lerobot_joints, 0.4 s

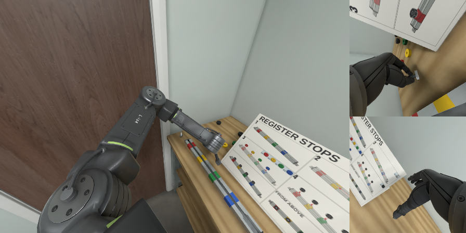R joints 154 74 -125 124 -89 79 -132, 436 -296 312, 0 0 -100, 100 0 0, 81, tips 13 -10 103, 18 89 104, 3 90 105, -11 90 102, -24 88 86. L joints 100 42 -127 108 35 -63 63, 569 231 38, 15 49 -86, -95 30 0, 0, tips 13 -30 105, 16 -46 106, 6 -38 53, -8 -36 47, -19 -35 43. Torso joints 679. Base. Camera 115 62 547, 58 59 -57, 71 -70 0
{"right_j1.pos": 154.1, "right_j2.pos": 74.4, "right_j3.pos": -125.4, "right_j4.pos": 124.4, "right_j5.pos": -89.2, "right_j6.pos": 78.6, "right_j7.pos": -132.4, "right_grip.pos": 100, "right_thumb_x.pos": 12.6, "right_thumb_y.pos": -10.4, "right_thumb_z.pos": 103.3, "right_index_x.pos": 17.7, "right_index_y.pos": 89.0, "right_index_z.pos": 104.3, "right_middle_x.pos": 3.3, "right_middle_y.pos": 89.6, "right_middle_z.pos": 105.3, "right_ring_x.pos": -10.5, "right_ring_y.pos": 89.9, "right_ring_z.pos": 102.2, "right_little_x.pos": -23.7, "right_little_y.pos": 87.8, "right_little_z.pos": 85.8, "left_j1.pos": 100.3, "left_j2.pos": 41.8, "left_j3.pos": -126.6, "left_j4.pos": 107.7, "left_j5.pos": 34.9, "left_j6.pos": -62.9, "left_j7.pos": 63.1, "left_grip.pos": 0, "left_thumb_x.pos": 12.8, "left_thumb_y.pos": -29.8, "left_thumb_z.pos": 104.6, "left_index_x.pos": 15.7, "left_index_y.pos": -45.8, "left_index_z.pos": 105.7, "left_middle_x.pos": 5.6, "left_middle_y.pos": -37.7, "left_middle_z.pos": 52.8, "left_ring_x.pos": -8.4, "left_ring_y.pos": -36.3, "left_ring_z.pos": 47.3, "left_little_x.pos": -18.7, "left_little_y.pos": -34.8, "left_little_z.pos": 43.0, "t1.pos": 679.4, "forward.pos": 0.0, "left.pos": 0.0, "turn_left.pos": 0.0}

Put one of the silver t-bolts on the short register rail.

{"right_j1.pos": 154.2, "right_j2.pos": 74.5, "right_j3.pos": -125.3, "right_j4.pos": 124.5, "right_j5.pos": -89.3, "right_j6.pos": 78.6, "right_j7.pos": -132.3, "right_grip.pos": 100, "right_thumb_x.pos": 12.5, "right_thumb_y.pos": -10.3, "right_thumb_z.pos": 103.3, "right_index_x.pos": 17.8, "right_index_y.pos": 89.0, "right_index_z.pos": 104.3, "right_middle_x.pos": 3.3, "right_middle_y.pos": 89.6, "right_middle_z.pos": 105.3, "right_ring_x.pos": -10.6, "right_ring_y.pos": 89.9, "right_ring_z.pos": 102.2, "right_little_x.pos": -23.7, "right_little_y.pos": 87.8, "right_little_z.pos": 85.8, "left_j1.pos": 97.8, "left_j2.pos": 34.2, "left_j3.pos": -129.1, "left_j4.pos": 107.0, "left_j5.pos": 28.2, "left_j6.pos": -76.5, "left_j7.pos": 64.4, "left_grip.pos": 0, "left_thumb_x.pos": 15.7, "left_thumb_y.pos": -38.8, "left_thumb_z.pos": 102.1, "left_index_x.pos": 15.2, "left_index_y.pos": -36.9, "left_index_z.pos": 102.2, "left_middle_x.pos": 5.6, "left_middle_y.pos": -37.7, "left_middle_z.pos": 53.2, "left_ring_x.pos": -8.5, "left_ring_y.pos": -35.9, "left_ring_z.pos": 47.6, "left_little_x.pos": -18.4, "left_little_y.pos": -34.8, "left_little_z.pos": 43.2, "t1.pos": 679.5, "forward.pos": 0.1, "left.pos": 0.1, "turn_left.pos": 0.0}
